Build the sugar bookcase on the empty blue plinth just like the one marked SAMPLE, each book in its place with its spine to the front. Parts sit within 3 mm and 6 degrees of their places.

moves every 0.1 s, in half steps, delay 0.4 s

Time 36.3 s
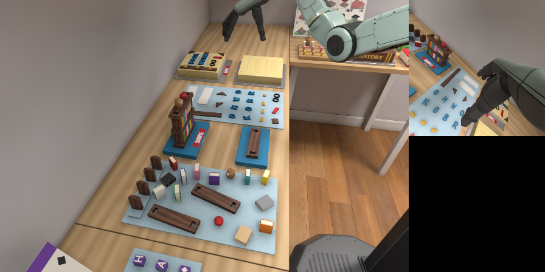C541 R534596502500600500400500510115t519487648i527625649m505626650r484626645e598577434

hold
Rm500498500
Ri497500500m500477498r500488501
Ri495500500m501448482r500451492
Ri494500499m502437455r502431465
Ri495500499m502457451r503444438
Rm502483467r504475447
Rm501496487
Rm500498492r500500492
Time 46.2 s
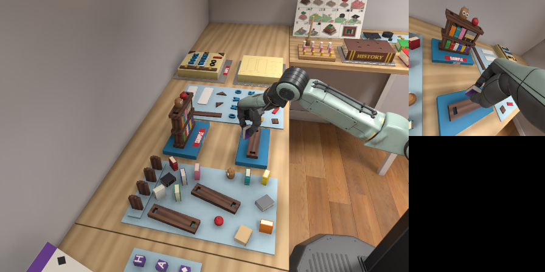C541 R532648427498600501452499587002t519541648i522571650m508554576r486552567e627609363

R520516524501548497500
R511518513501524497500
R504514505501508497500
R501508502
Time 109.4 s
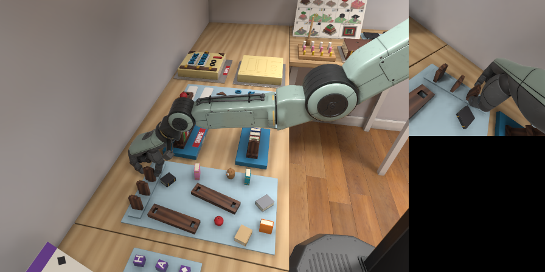C541 R449657390498600500403498525015t520532648i521580649m508552579r487550571e563579372

R547432529
R563440536
R571446541
R586454551
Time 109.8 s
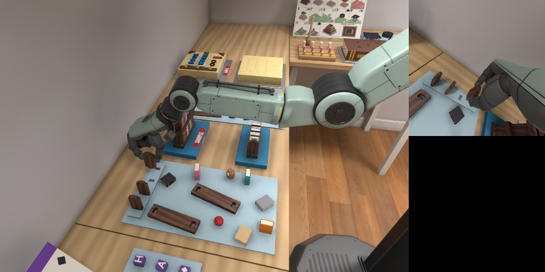C541 R452641392497600501403497525015t520532648i521580649m508553576r487551568e568584372

R605466563
R616482569
R621494571
R621502571
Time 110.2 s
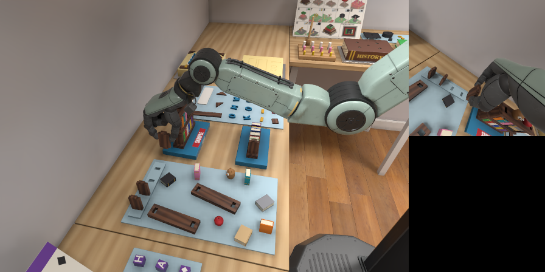C541 R466627400496600501403496525015t520532648i521580649m508553576r487551568e578591374

R619502570499498496500
R619502570
R620502572
R621504571
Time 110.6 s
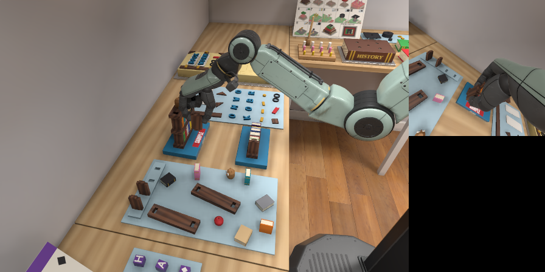C541 R492624415496600501403496525015t520532648i521580649m508553576r487551568e594599377

R619506570
R608518564
R593538554
R564560540
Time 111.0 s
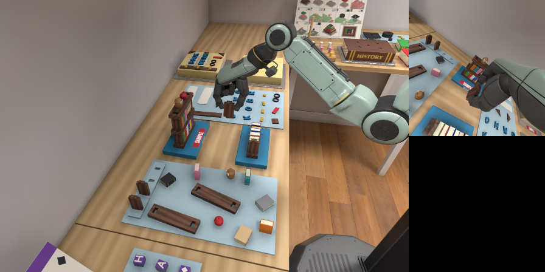C541 R518624430497600500403497524015t520532648i521580649m508553576r487551568e609604379

R533578519
R511580506
R503576501502500499500
R500558500
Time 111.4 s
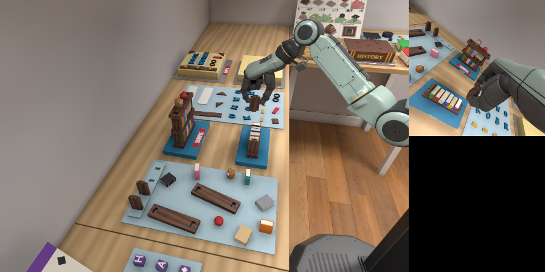C541 R540629443497600500403497524015t520532648i521580649m508553576r487551568e619607378

R502534499
R500514500
hold
hold
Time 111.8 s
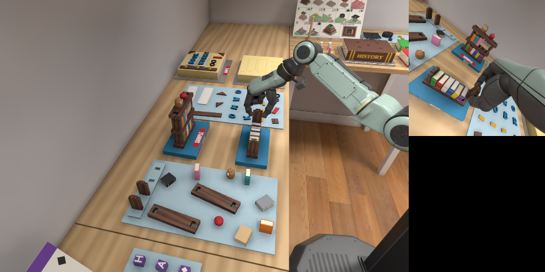C541 R543646445498600500403498524015t520532648i521580649m508553576r487551568e623608375

hold
R501502497t502512497i501489498m500501499r500501500
R500504496500502500500
R500506494499504498500
R498508494
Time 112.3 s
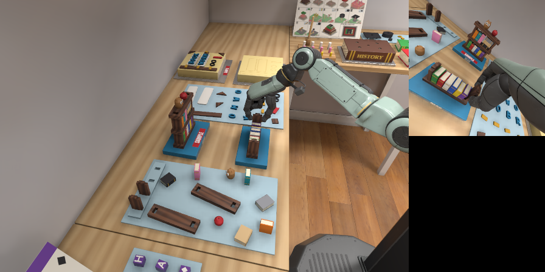C541 R542649445498600500403498524015t520532648i521580649m508553576r487551568e624608374

R499510496
R500512500
R500510500
R502508499
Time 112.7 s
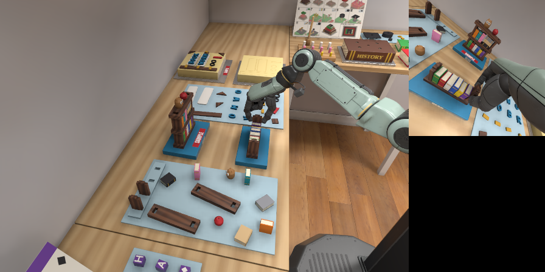C541 R542650444498600500403498526016t521532648i520580650m508554575r487552568e624608373

R502506499
R500504500
R500502500
hold
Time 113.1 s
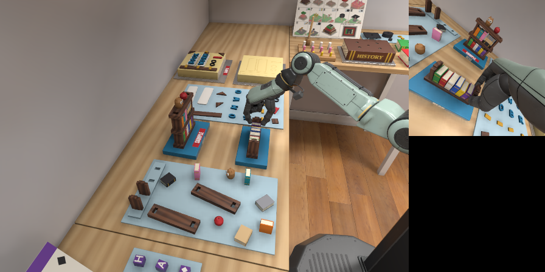C541 R542652444498600500403499526016t521532648i520580650m508554575r487552568e625608372

hold
R500502500t500506499i501494499
Rt499500500i500499500
Rt500499500i500501500
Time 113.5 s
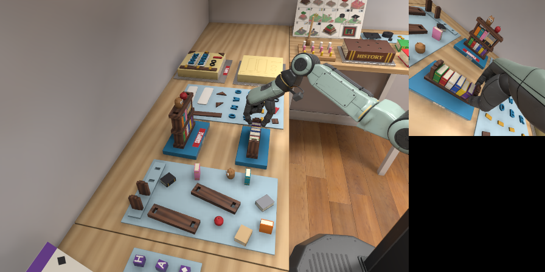C541 R542653444498600500403498526016t521532648i520580650m508554575r487552568e625608372

hold
Rt501500500i500501500
Rt501499500i500501500
Rt500495500i499505500m500500501r500500501
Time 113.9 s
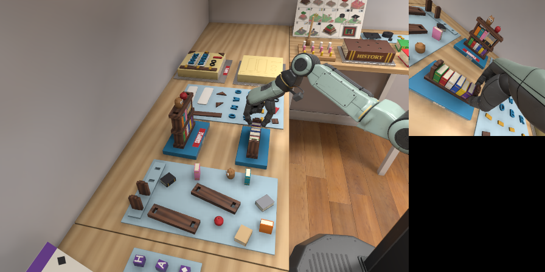C541 R542653444498600500403498526017t520531649i520581650m508554575r487552568e625608372

Rt499491500i499509500m500499506r500498505
Rt499493500i500507500m500499507r500497508
Rm500500507r500497508
Rm500500507r500499506
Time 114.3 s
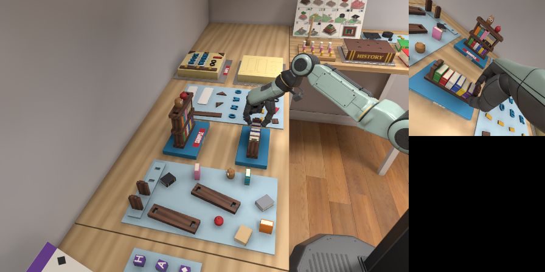C541 R542654444498600500403499526019t521530649i520583650m508554575r487552568e625608372

Rm500499506r500500504
Rm500499504
Rm500500502
hold
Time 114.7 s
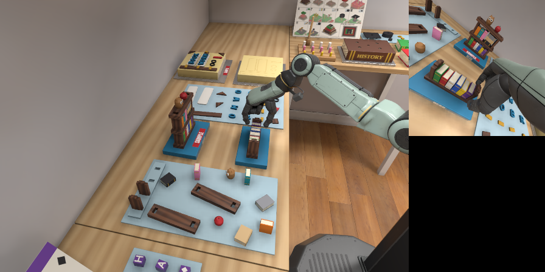C541 R542654444498600500403499526031t520522649i520591650m508553584r487548576e625608372

Rm500500501
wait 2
R500496500
R500488500
R499470498
R499450498
R492448486500494500500
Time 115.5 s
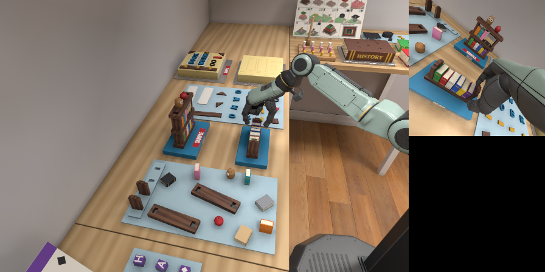C541 R542654444498600500403498526030t520522649i520591650m508552590r487548579e625608372

R480462465500482500500
R463480437500466500500
R447492411500452500500
R439498395500446500500
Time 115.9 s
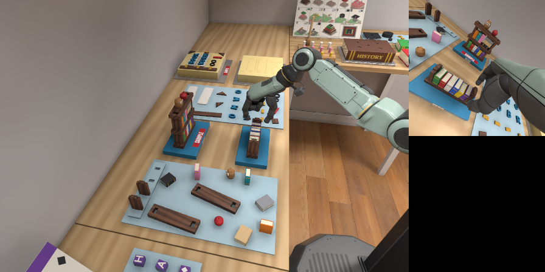C541 R542647443498600500403498526030t520522649i520591650m508552590r487548579e624608373

R434500388500442500500
R435500386498440501500
R435500386498440501500
R433508386498442501500
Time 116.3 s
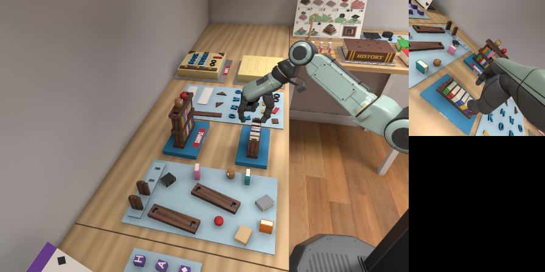C541 R535642430498600501400498502030t520522649i520591650m508552590r487548579e622608373

R433520386496442501500
R436538388496442500500
R438558393498444501500
R448568409498452501500
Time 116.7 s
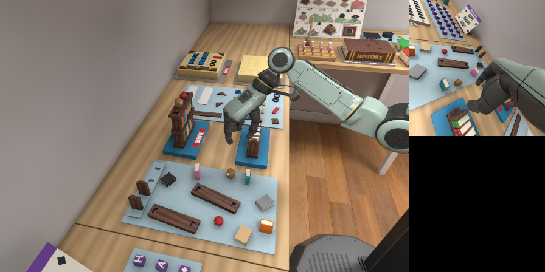C541 R521642405499600501409499459030t520522649i520591650m508552590r487548579e614607374

R464568434498466501500
R478556459499480503500
R491534482499492503500
R499516496
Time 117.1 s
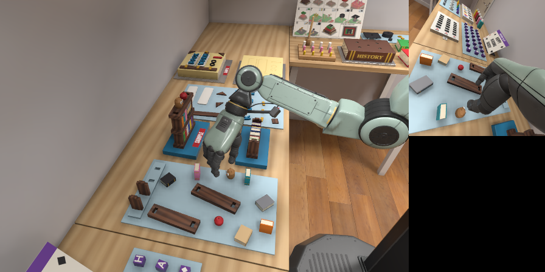C541 R506650381499600500435499424031t520522649i520591650m508552590r487548579e601603374

hold
hold
hold
R498506501
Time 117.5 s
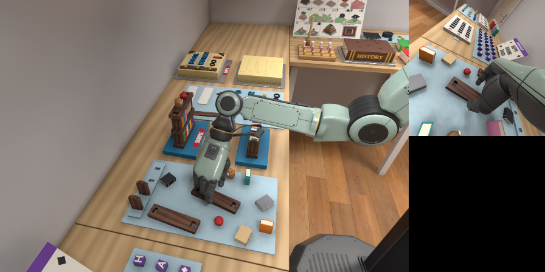C541 R501661371500600499450499414031t520522649i520591650m508552590r487548579e593600373

R499510503
R499516503
R500520500
R500516500
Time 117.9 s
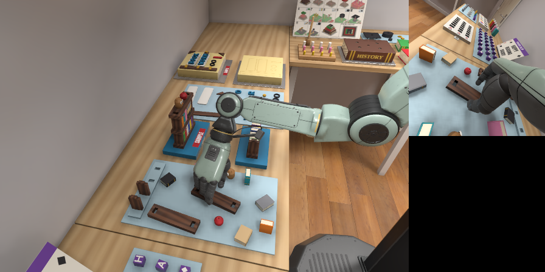C541 R501662371499600499449498414031t520522649i520591650m508552590r487548579e594600373

R500512500
hold
hold
R500500500
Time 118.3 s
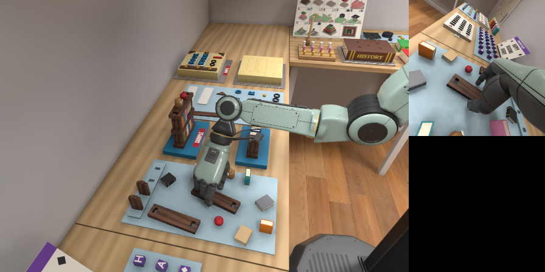C541 R501665371499600499449498414031t520522649i520591650m508552590r487548579e593600373

hold
Rt500501500i500498500
Rt500505500i500495500
Ri500495500
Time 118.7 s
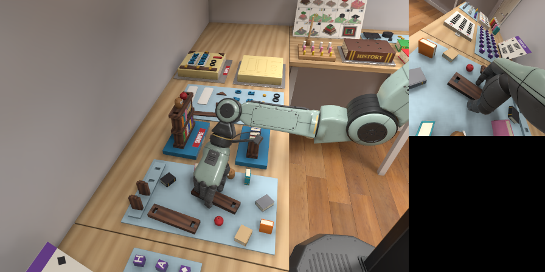C541 R501667371499600499449498414031t520522649i520591650m508552590r487548579e593600373

Rt500504500i500495500
Rt500503500i500494500
Rt499503500i500494500
Rt500504500i500499500
Rt500502500i500495499
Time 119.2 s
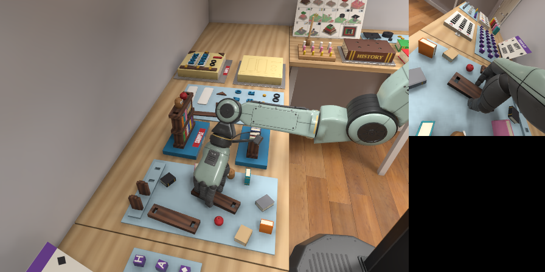C541 R501667371499600499449498414024t520526649i520586650m508552590r487548579e593600373

Rt500507499i501490498m500500497r500500498
Rt501511497i502486496m500499496r500500496
Rt501512497m500500496
R500494500t501514497i502486497m500500496r500500496
R500482500m500500496r500500497
R500460500m500500496r500500497
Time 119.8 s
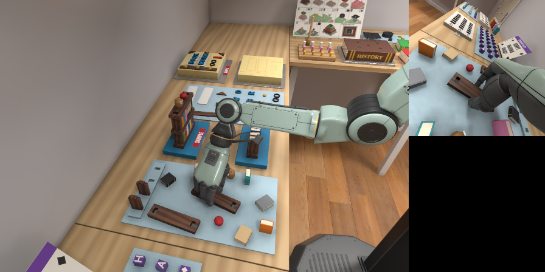C541 R501667371499600499449498414020t520528649i520583650m508552589r487548579e593600373

R503438503498502501500i502487497m500500496r500501497
R513420517498512501500
R522412536500522500500m500500496r500501497
R539418562499538498500
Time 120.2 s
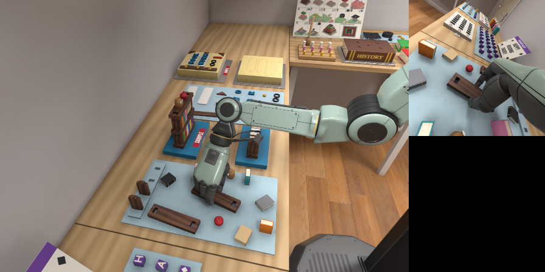C541 R501665371499600499449498414020t520528648i520581650m508552583r487548574e593600373

R555432582499552498500m500501498r500501498
R564454593499560498500
R567474603501564497500m500502499r500502499
R569490607501566497500
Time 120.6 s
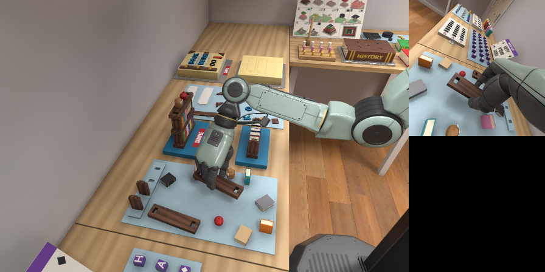C541 R503649375498600498442498419020t520528648i520581650m508552578r487550570e598602373

R569498607502568499500
R570502606502568499500
R570502604501566497500
R560508589501558497500
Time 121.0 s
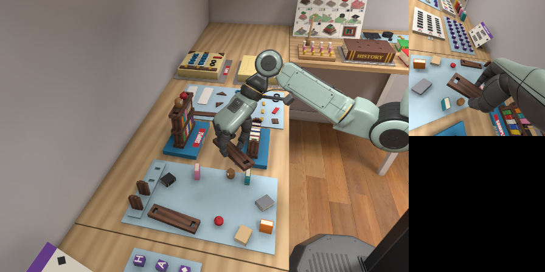C541 R516638395498600499413498451020t520528648i520582650m508553576r487551568e612606373

R546516570502546499500
R528520545504528499500
R512518521504512499500
R503512507
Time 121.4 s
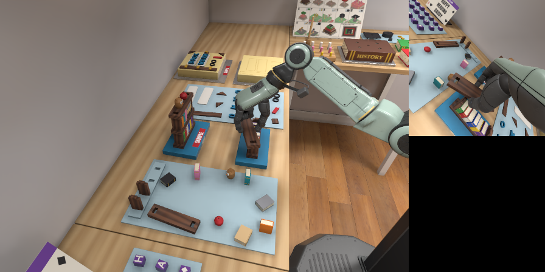C541 R532638418498600499400498500021t520528648i520582650m508554576r487552568e623608369

R501506502
hold
hold
R500500500499502498500
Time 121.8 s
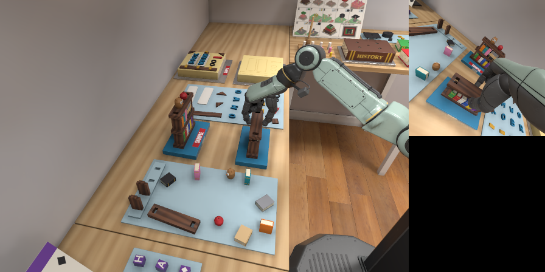C541 R539641429498600500403498523021t520528648i520582650m508554576r487552568e627609367

R498504501499504498500
R498506501
R500508500499502498500
R500508500
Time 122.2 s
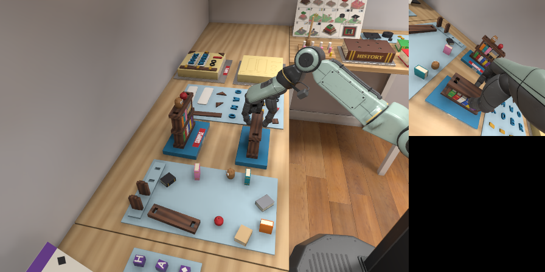C541 R539642429498600501403498523021t520528648i520582650m508554576r487552568e627609367

R498510501
R500510500
R500508500t502514497
R500506500
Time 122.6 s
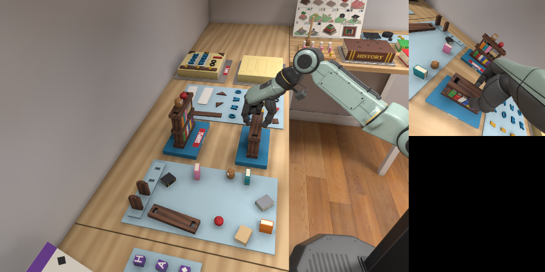C541 R539643429500600500403500525021t520528648i520582650m508554576r487552568e627609367

R500504500
hold
hold
Rt501507499i501493499
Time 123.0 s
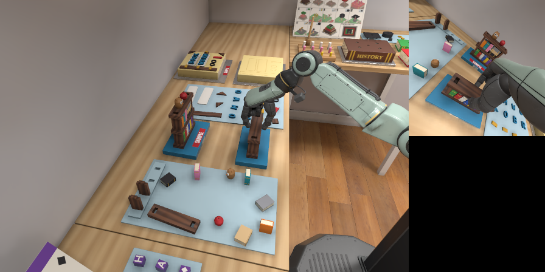C541 R538646429500600500403500525021t520528648i520582650m508554576r487552568e627609367

R499502498t500499500i500499500
Ri500501500
R502502499
Rt501500500i500501500
Rt500499500i500501500
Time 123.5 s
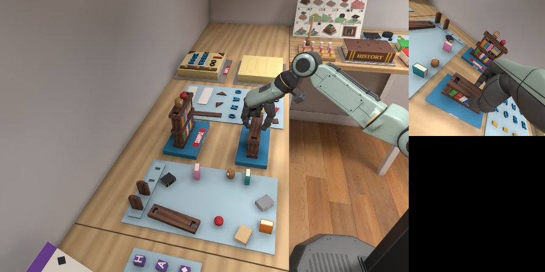C541 R538646429500600500403500525021t520528649i520582650m508554576r487552568e627609366

Rt500495500i500505500m500500501r500500501
Rt500494500i500508500m500499506r500498505
Rt500496500i500506500m500499507r500497508
Rt499499500i499502500m500500507r500497508
Rm500500507r500499506
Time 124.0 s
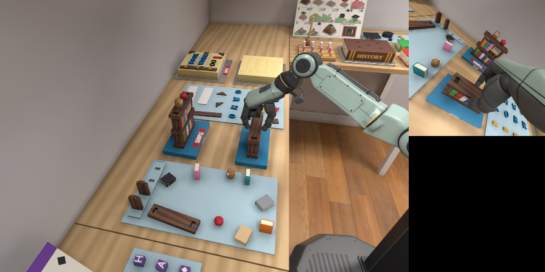C541 R538646429500600500403500525024t520526649i520584650m508554576r487552568e627609366

Rt500501500m500499506
Rr500500502
hold
Rm500500501
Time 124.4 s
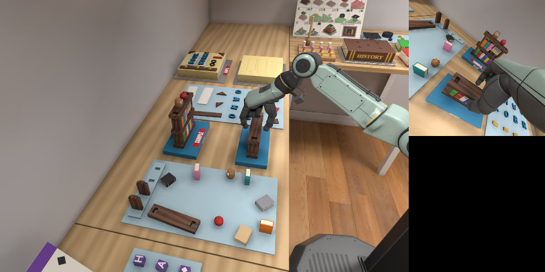C541 R539646429500600500403500525032t520521649i520591650m508553583r487549576e627609366

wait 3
R500496500
R500486500
R497476499
R492470495502496499500
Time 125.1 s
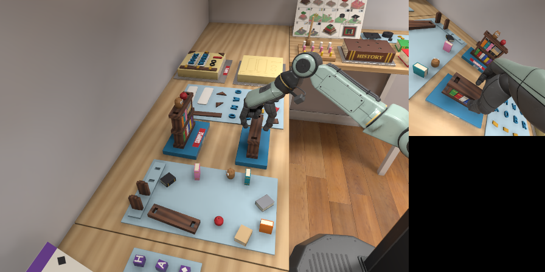C541 R538646429500600500403500525031t520521649i519591650m508552589r487548579e627609366

R471474485504488500500
R441488469510478498500
R416498455515468499500
R399500444519460499500
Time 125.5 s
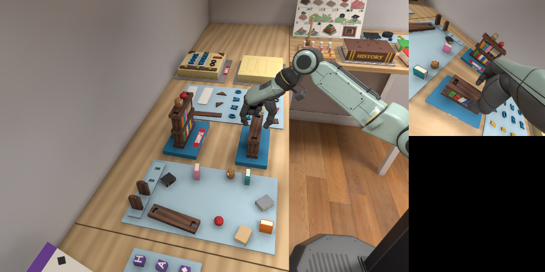C541 R538643429500600500403500525031t520521649i519591650m508552589r487548579e627609367

R391500439520456501500
R388500438520454503500
R388500438519454506500
R391502439518454508500
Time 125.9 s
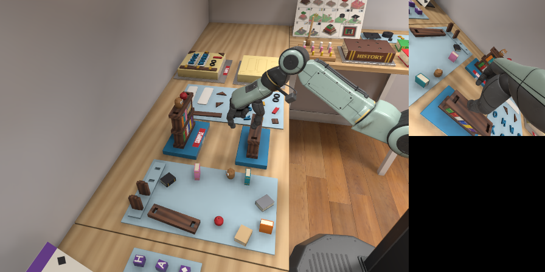C541 R524640422500600509400499506031t520521649i519591650m508552589r487548579e621608370

R391512439519454510500
R391526439518454513500
R399542444516458513500
R414554454513464512500
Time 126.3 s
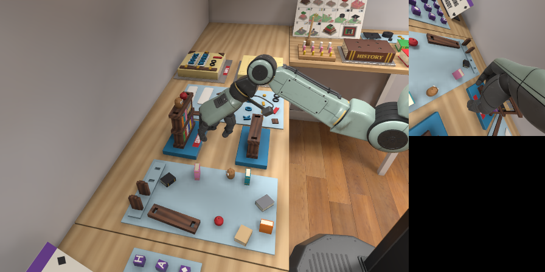C541 R499640408493597524404500471031t520521649i519591650m508552589r487548579e608605372

R425558460511466513500
R443560468507474512500
R460560479505482509500
R479544489502490506500
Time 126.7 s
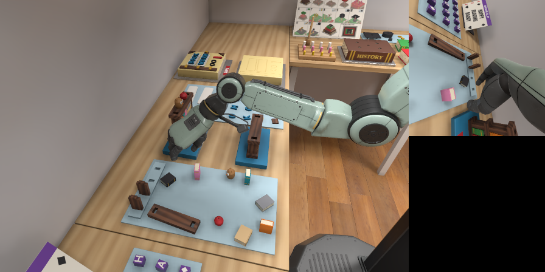C541 R475647396477592532419500442031t520522649i519591650m508552589r487548579e594600373

R495522498
R501508502
R503504501500500500500
R501500502
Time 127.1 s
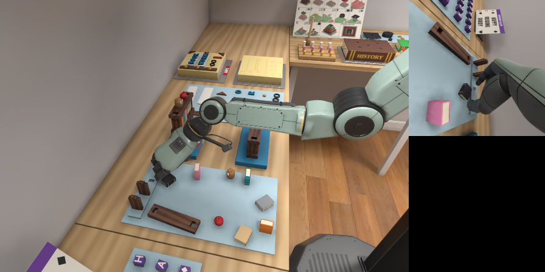C541 R463660390466589532430499428031t520522649i519591650m508552589r487548579e583595374

hold
hold
hold
R500506500
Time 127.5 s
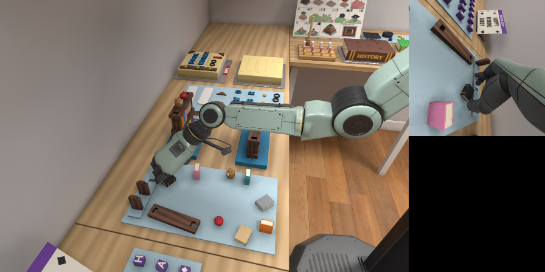C541 R463662389465588532431499428031t520522649i519591650m508552589r487548579e582594374

R500512500
R500518500500498500500
R502520499
R501518502
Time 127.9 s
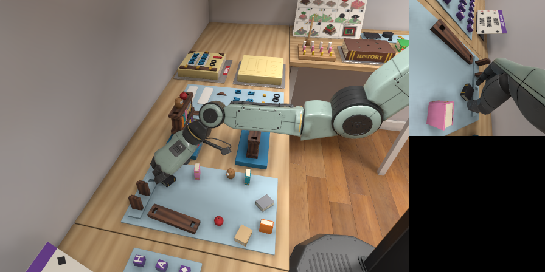C541 R463662390465588532431498428031t520522649i519591650m508552589r487548579e582594374

R500514500
R500506500
hold
hold
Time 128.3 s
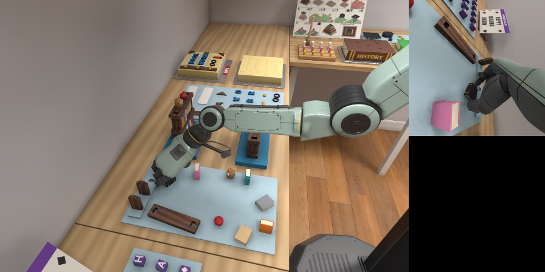C541 R463666390465588531431499427031t520522649i519591650m508552589r487548579e581593374

Rt500503500i501495500
Rt500505500i501493500
Ri501493500
Rt499504500i500493500
Rt499504500i500493500
